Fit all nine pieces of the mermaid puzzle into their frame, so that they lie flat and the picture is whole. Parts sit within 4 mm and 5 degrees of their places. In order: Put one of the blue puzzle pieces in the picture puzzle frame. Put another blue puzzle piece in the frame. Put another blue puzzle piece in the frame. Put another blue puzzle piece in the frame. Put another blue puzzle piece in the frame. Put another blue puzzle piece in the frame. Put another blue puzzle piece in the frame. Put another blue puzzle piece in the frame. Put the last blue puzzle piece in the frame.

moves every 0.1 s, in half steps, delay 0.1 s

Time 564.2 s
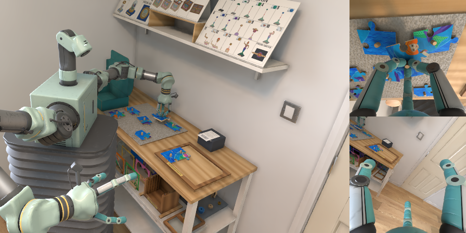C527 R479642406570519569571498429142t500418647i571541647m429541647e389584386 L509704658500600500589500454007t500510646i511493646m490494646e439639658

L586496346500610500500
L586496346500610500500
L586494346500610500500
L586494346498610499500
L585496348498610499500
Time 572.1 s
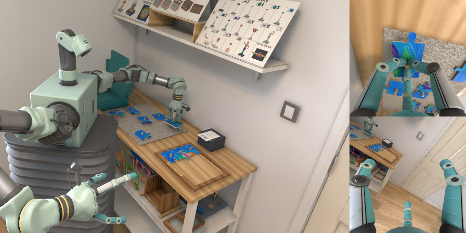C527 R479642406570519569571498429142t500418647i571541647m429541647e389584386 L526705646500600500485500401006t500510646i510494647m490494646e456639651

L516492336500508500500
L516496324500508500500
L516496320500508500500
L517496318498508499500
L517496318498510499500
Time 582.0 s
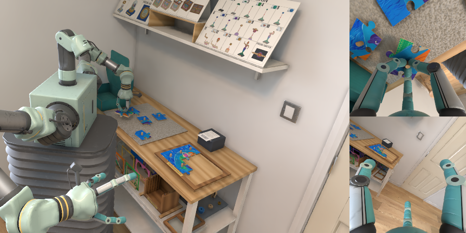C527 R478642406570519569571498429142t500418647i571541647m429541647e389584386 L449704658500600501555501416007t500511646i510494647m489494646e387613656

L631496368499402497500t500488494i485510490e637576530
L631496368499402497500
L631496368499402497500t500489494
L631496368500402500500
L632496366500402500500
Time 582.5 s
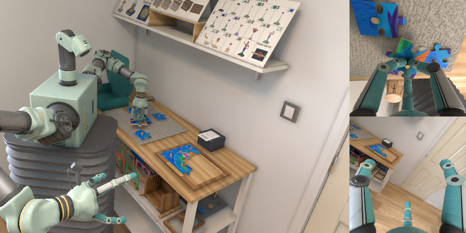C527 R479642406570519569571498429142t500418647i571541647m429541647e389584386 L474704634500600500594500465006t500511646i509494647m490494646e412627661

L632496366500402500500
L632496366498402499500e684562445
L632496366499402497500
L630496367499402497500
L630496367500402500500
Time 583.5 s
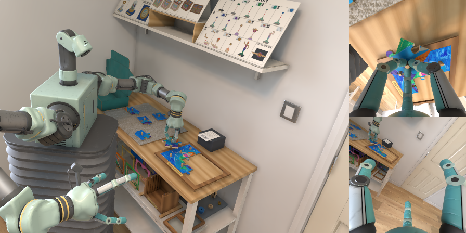C527 R479642406570519569571498429142t500418647i571541647m429541647e389584386 L526704584499600500560500580006t500510646i510494647m490494646e477649634

L613498383499414497500e595506359
L597500399501426498500e577498371
L573510425501444498500e554496397
L552518449501460498500e536496426
L529528473e519502455
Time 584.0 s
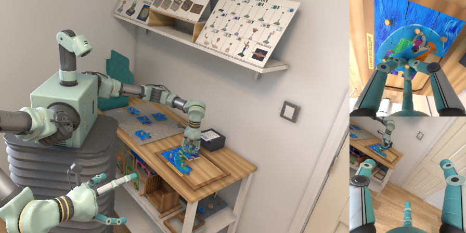C527 R479642406570519569571498429142t500418647i571541647m429541647e389584386 L549705561499600500507500600006t500510646i509494647m490494646e496650606

L513534489499488497500t500491495i487509491m512506493e506512478
L504532498t500493497i489508494m510505495e503514488
L500526500i489508493
hold
L497506501t500492496
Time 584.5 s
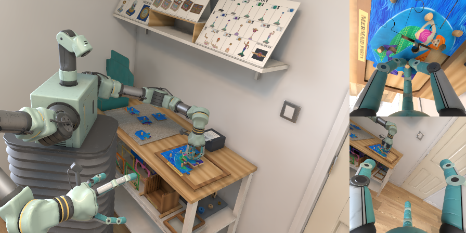C527 R479642406570519569571498429142t500418647i571541647m429541647e389584387 L552710558500600500499500600007t500511647i510494647m490494646e497652604

hold
hold
hold
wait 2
L495496504
hold
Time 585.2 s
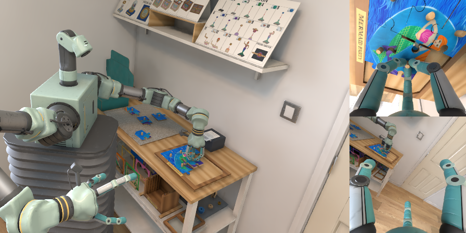C527 R479642406570519569571498429142t500418647i571541647m429541647e389584387 L552711558501600500499500600007t500511647i510494647m490494646e497652604

hold
hold
hold
L499500502501500505500
L499504502505498507500
L499510502
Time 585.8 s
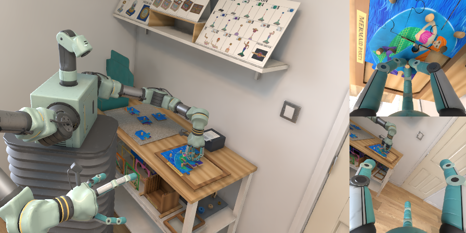C527 R479642406570519569571498429142t500418647i571541647m429541647e389584386 L551711559499600501499499600007t500511647i510494647m490494646e497652603

L499514502
L499516502501500503500
L499516502
hold
hold
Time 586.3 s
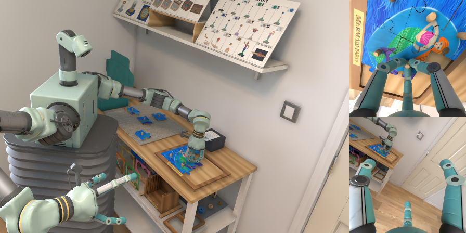C527 R479642406570519569571498429142t500418647i571541647m429541647e389584386 L551714559496600502499498600007t500511647i510494647m490494646e498653601

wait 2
Lt500496498i494504497m505503498
L497494501t500499500i499500500m501500500
L496484502t500502500i501499500m499499500
L495472504500502500500t500503500i502499500m498498500
L492452514499506497500t500504499i503499499m497498499
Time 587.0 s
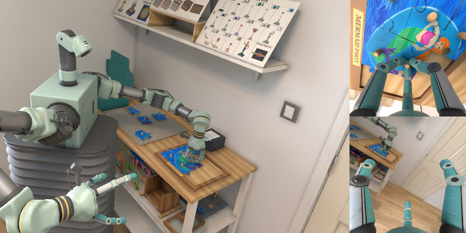C527 R479642406570519569571498429142t500418647i571541647m429541647e389584387 L551713559496600502499498600011t500513647i512493647m488493647e498652601

L482434527501512494500t500508500i507496500m493496500
L465430556504524489500t500509500i509495500m492496500
L447432587508540482500
L428442620515558474500t500504500m496498500
L414452642522574469500
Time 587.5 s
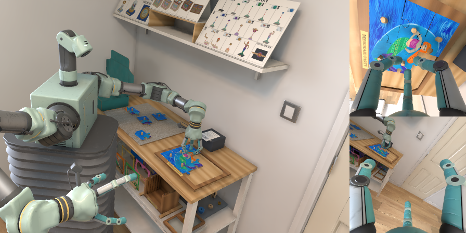C527 R479642406570519569571498429142t500418647i571541647m429541647e389584387 L547703567504600505512495599029t500523647i520489647m480489646e495647611

L404464650529584466500
L402474651535586467500
L398482649539584469500
L396488645541580473500
L402490630536566477500
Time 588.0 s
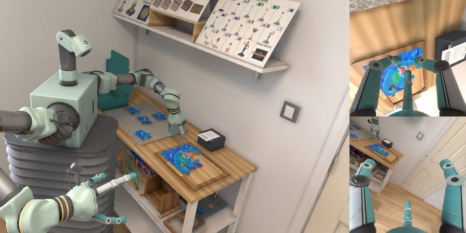C527 R479642406570519569571498429142t500418647i571541647m429541647e389584386 L530697596531594515557469576032t500524647i521488647m479488646e473639640

L413492611531552483500
L434494582522534490500
L454496556516520493500
L473496531
hold
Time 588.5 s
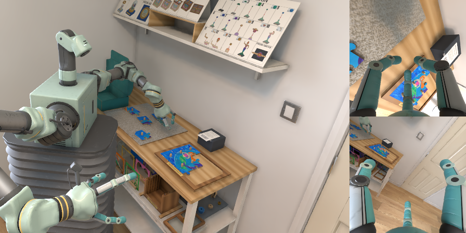C527 R479642406570519569571498429142t500418647i571541647m429541647e389584386 L516696614545587520572451549032t500524647i521488647m479488646e445636656

hold
hold
hold
B503497500
B511487499
L500498500 B521475498
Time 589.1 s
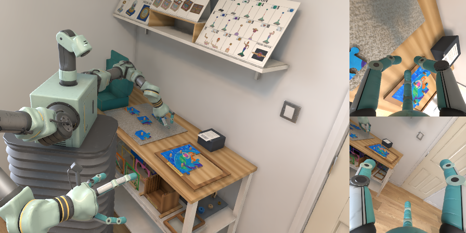C527 R479642406570519569571497429142t500418647i571541647m429541647e391584385 L516696615546586521572450549032t500524647i521488647m479488646e446636655

B529465498
B531463498
B527468498
B517480499
L488498514498500499500
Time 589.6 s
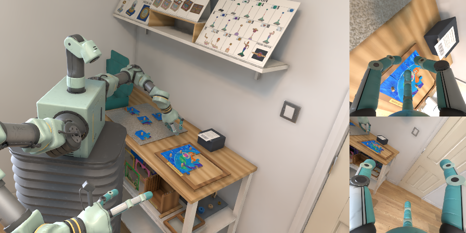C527 R493644387570519569570499429142t500418647i571541647m429541647e403584369 L532696596545587521573450548032t500524647i521488647m479488646e459636639

hold
hold
hold
hold
hold
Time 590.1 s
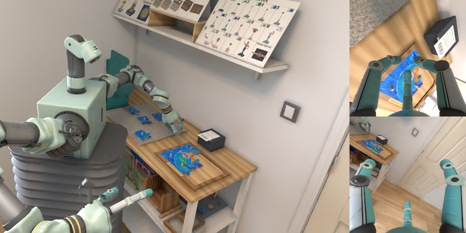C527 R491641390570519568570497429142t500418647i571541647m429541647e402583369 L529696599546586520572450549032t500524647i521488647m479488646e459636639

hold
hold
hold
hold
hold
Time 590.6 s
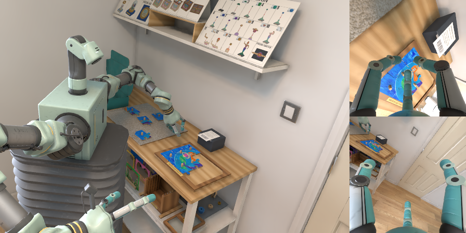C527 R492642388570519569570498429142t500418647i571541647m429541647e403584369 L530695597546587520572450548032t500524647i521488647m479488646e459636639

hold
hold
hold
L491498508500502500500
L481500521501504503500
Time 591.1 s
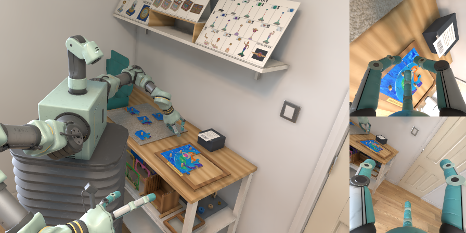C527 R492642388570519569570498429142t500418647i571541647m429541647e403584369 L531696597546587520572451548032t500524647i521488647m479488646e459636639

L466504543503512506500
L449508565507520511500
L428514593512532516500
L410518617515544522500
L397522635518558529500
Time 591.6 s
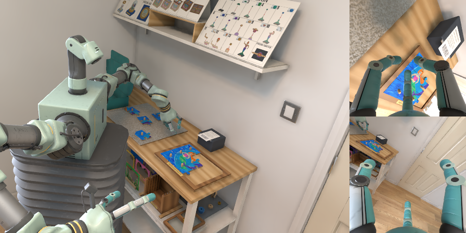C527 R492642388570519569570498429142t500418647i571541647m429541647e403584369 L524697605543588519579453540032t500524647i521488647m479488646e449634642

L388522646520570533500
L385522651519580534500
L384520653518586536500
L384518653516592537500
L384516653513594537500e436434486
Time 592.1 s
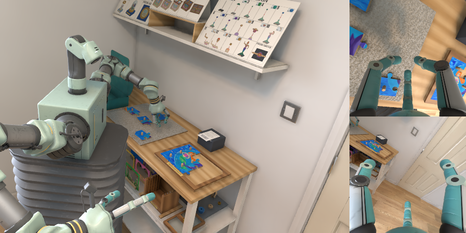C527 R492642388570519569570498429142t500418647i571541647m429541647e403584369 L504702631531594513595469496032t500524647i521488647m479488646e421627644

L387510648511594534500e462420485
L392502643507590532500e482426487
L394496640505588528500
L393494642503584527500
L390496642500580523500
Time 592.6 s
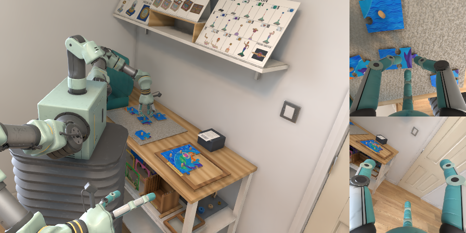C527 R492642388570519569570498429142t500418647i571541647m429541647e403584369 L482705659515599506580492441032t500524647i521488647m479488646e412614641

L389498641499574522500
L398502628497562517500
L411506610497550512500
L431514585498534508500
L451520562
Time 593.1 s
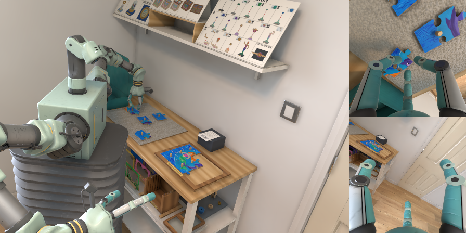C527 R492642388570519569570498429142t500418647i571541647m429541647e403584369 L462705685503600500546499411032t500524647i521488647m479488646e414614642

L470524536501510503500
L483522518
L492516507
hold
hold
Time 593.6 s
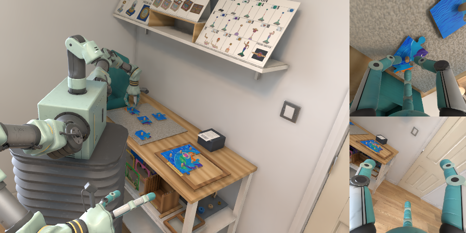C527 R492642389570519569570498429142t500418647i571541647m429541647e403584369 L455710693500600500538500408032t500524647i521488647m479488646e418619643

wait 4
L498496496
hold
hold
hold
L498500499t500499500i498501500
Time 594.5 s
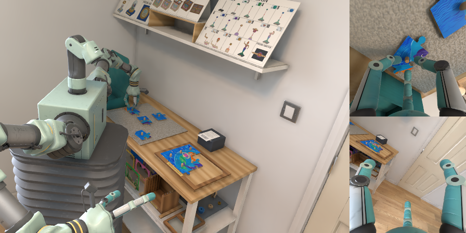C527 R492642388570519569570498429142t500418647i571541647m429541647e403584369 L455710692500600500538500408032t500524647i521488647m479488646e417618643

L498512499t500495500i495503500m504502500
L497526501499500502500
L497530501t500495500i495503500m504502500
L497526501t500495500i495503500m504502500
L498516499t500495500i495503500m504502500
Lt500495500i495503499m504502500
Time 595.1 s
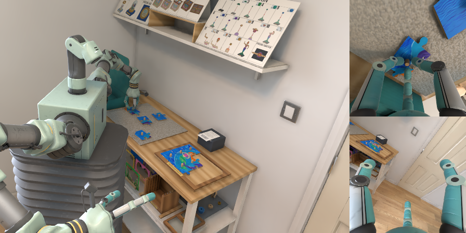C527 R492642389570519569570498429142t500418647i571541647m429541647e403584369 L455714693499600500538500408020t500518647i515491647m483490647e419621643

Lt500495500i494503499m504503500
Lt500495500i495503500m504503500
L498498499i499500500m504503500
L498496499t500498499i498501499m501501499
L498490499t500494497i492505495m507504496
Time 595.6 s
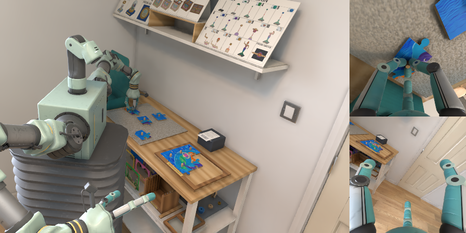C527 R492642388570519569570498429142t500418647i571541647m429541647e403584369 L455715693499600500538500408009t500512648i510494648m488493647e420621643

L499476497t500490495i487508492m512506493
L504456493t500491495i488508493m511506494
L513438482e473474494
L532438461500502500500
L553446436i489507494
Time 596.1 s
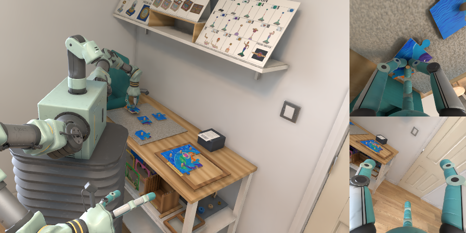C527 R492642389570519569570498429142t500418647i571541647m429541647e403584369 L457708691499600500538500407007t500511646i509495647m489493646e417618642

L578464409
L597480387500504500500
L612490370
L619496361
L621496357499504497500
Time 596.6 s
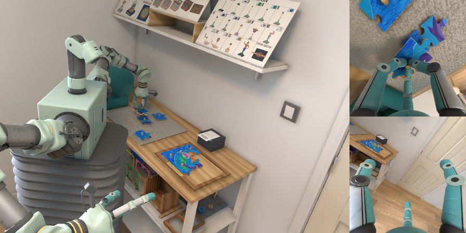C527 R492642388570519568570498429142t500418647i571541647m429541647e403584369 L472704673499600500536500407007t500511646i509495647m489493646e417615642

L621496357
L621496357499504497500
L621496357500504500500
L621498357500504500500
L621498357500504500500
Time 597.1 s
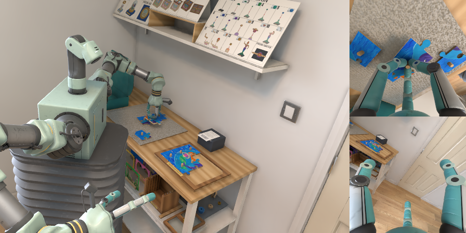C527 R492642388570519569570498429142t500418647i571541647m429541647e403584369 L498704644499600500534500406007t500511646i509495647m489493646e431625644

L621496357
L621496357499504497500e631596474
L621496357e641590459
L621496357501504498500e648574447
L623494358500504500500
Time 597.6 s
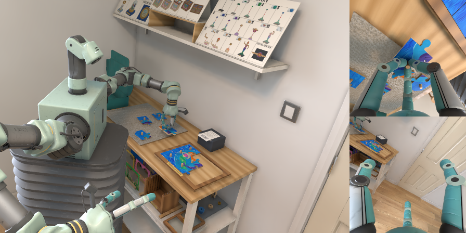C527 R492642388570519569570498429142t500418647i571541647m429541647e403584369 L522704617500600500532500405007t500511646i509495647m489493646e455643639

L621496357500504500500
L623494358500504500500
L621496357501504498500
L621496357501504498500
L618496360501504498500
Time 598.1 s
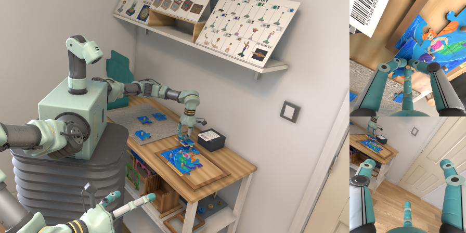C527 R492642388570519569570498429142t500418647i571541647m429541647e403584369 L546704590500600500529500404007t500511646i509495647m489493646e484650623

L607496375501504498500
L592498392t500491496i487507492m512507493
L569508420t500490495i486508491m513508492
L546518444499502497500t500491496i487507492m512507493
L525530468t500492496i489506493m510506494
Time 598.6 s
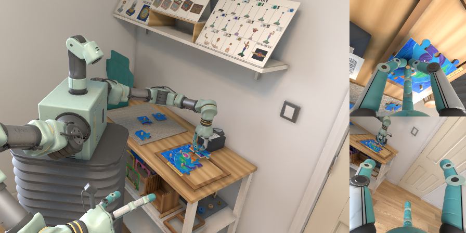C527 R492642388570519569570498429142t500418647i571541647m429541647e402584369 L563705571500600500527500404006t500511647i509495646m489494646e500651606

L511536485
L502534497
L499526502i489506494
L499514502
hold
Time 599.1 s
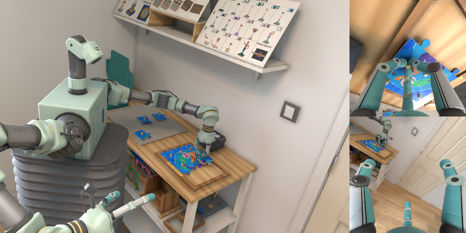C527 R492642388570519569570498429142t500418647i571541647m429541647e402584369 L565711568500600500527500404007t500511647i509495646m489494646e503654602

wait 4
L498498503
L497498505
hold
hold
hold
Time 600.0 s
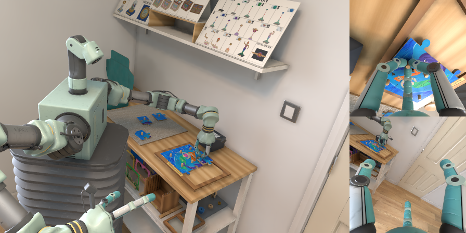C527 R492642388570519569570498429142t500418647i571541647m429541647e402584369 L565711569501600500527500404007t500511647i509495647m489494646e502654602

hold
L498498503500496500500e503494499
L500500504500492500500e503492499
Le504486500
L500502504
L498506503
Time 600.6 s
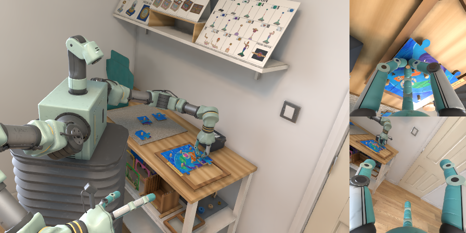C527 R492642388570519569570498429142t500418647i571541647m429541647e402584369 L565712569500600500530500405007t500511647i509495647m489494646e502654602

L498514503
L497516501
L497514501
L498508499
hold
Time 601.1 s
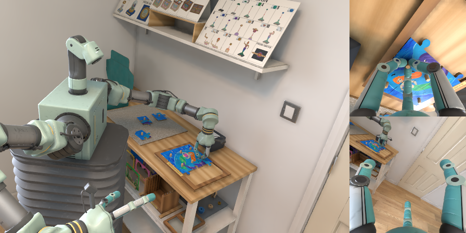C527 R492642388570519569570498429142t500418647i571541647m429541647e402584369 L565715569500600500530500405007t500511647i509495647m489494646e502654602

hold
L499498502
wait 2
Lt500494497i492505495m508504496
L499494502t500498499i497502499m503501499
L499486502t500501500i501500500m499500500
L496474502t500502500i502499500m498499500
L491456511t500503500i503498500m497499500
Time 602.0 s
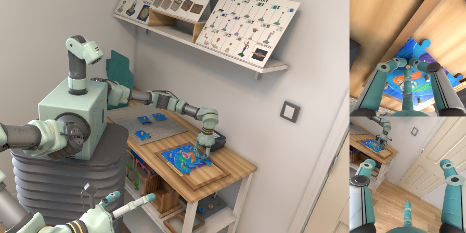C527 R492642388570519569570498429142t500418647i571541647m429541647e402584369 L566714569500600500530500405010t500513647i510494647m488493647e503654602

L483444525t500504500i503498500m496498500
L471448550t500510500i510494500m491495500
L456462576m494496500
L439480606
L426492628
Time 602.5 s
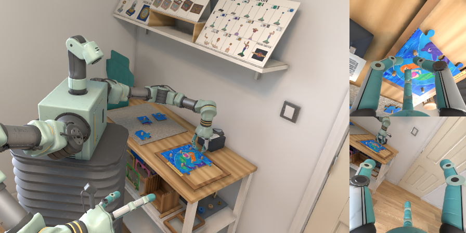C527 R492642388570519569570498429142t500418647i571541647m429541647e402584369 L561706576501600500530500405029t500522647i519489647m480489646e500649608

L419496645
L415498652
L413496655
L411498654
L411498654
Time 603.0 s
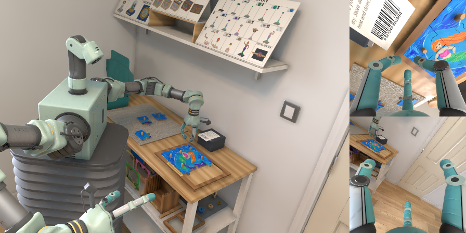C527 R492642388570519569570498429142t500418647i571541647m429541647e402584369 L546705603501600500530500405031t500524647i521488647m480488647e482646626

L411498654
L413498655
L413496655
L412498653
L412496653
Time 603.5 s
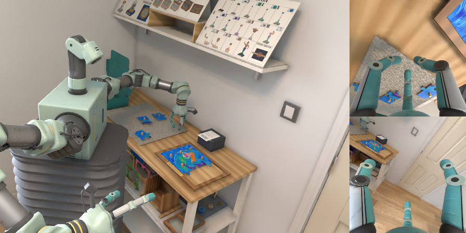C527 R492642388570519569570498429142t500418647i571541647m429541647e403584369 L530706633501600500530499405031t500524647i521488647m480488647e461641638

L412498653
L413496655
L412498653
L414498649
L422504635
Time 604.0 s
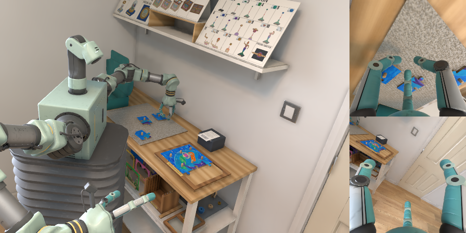C527 R492642388570519569570498429142t500418647i571541647m429541647e403584369 L513706662501600499530499405031t500524647i521488647m480488647e447636642

L432510618502498501500
L448516590
L462520561
L478518534
L488514516
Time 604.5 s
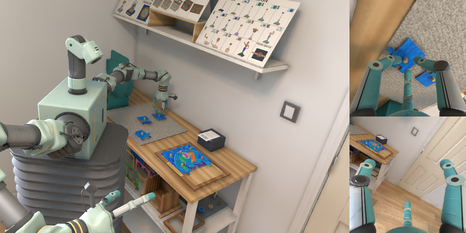C527 R492642389570519569570498429142t500418647i571541647m429541647e403584369 L502708681500600500531500405031t500524647i521488647m480488647e445636642

hold
hold
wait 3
L499496497
L500496496
hold
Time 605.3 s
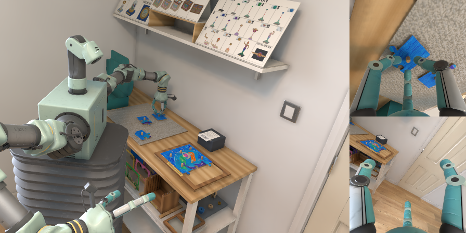C527 R492642388570519569570498429142t500418647i571541647m429541647e403584369 L502710683500600500531500405031t500524647i521488647m480488647e446637642

hold
hold
hold
L497510498t500494500i495503500m504502500
L497522498
L497530498t500494500i495503500m504502500
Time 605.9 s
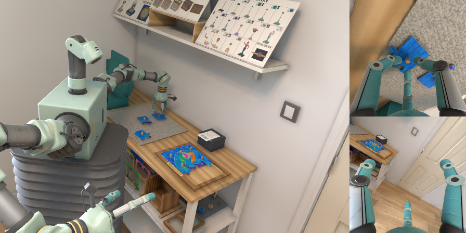C527 R492642388570519569570498429142t500418647i571541647m429541647e403584369 L502711682500600500531500405027t500521647i519489647m481489647e446637642

L497526498t500494500i495503500m504503500
L497516498t500494500i495503500m504503500
Lt500494500i495503500m504503500
Lt500494500i495503500m505502500
L498498499i495503500m505502500
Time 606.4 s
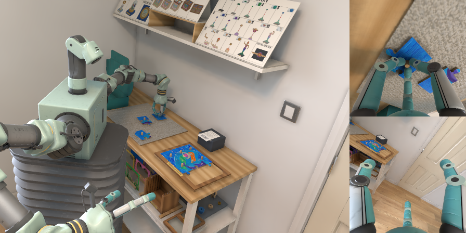C527 R492642388570519569570498429142t500418647i571541647m429541647e403584369 L501715682500600500531500405010t500511647i512493648m487493647e446638642

Lt500500499i499501499m505502500
L497496501t500496498i495503497m504502498
L498488499t500491495i489506493m509505494
L499476497t500489495i486507492m510506493
L502454489
L504438477i488508493
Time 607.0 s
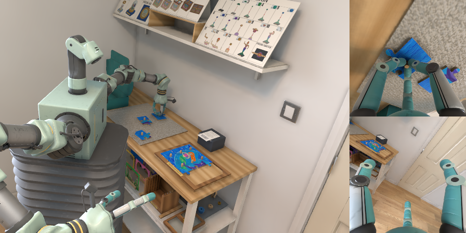C527 R492642389570519569570498429142t500418647i571541647m429541647e403584369 L501714682500600500531500405007t500509647i511493647m489494646e446638642

L512436451
L522448422
L534466388
L544482359498498499500
L551490340
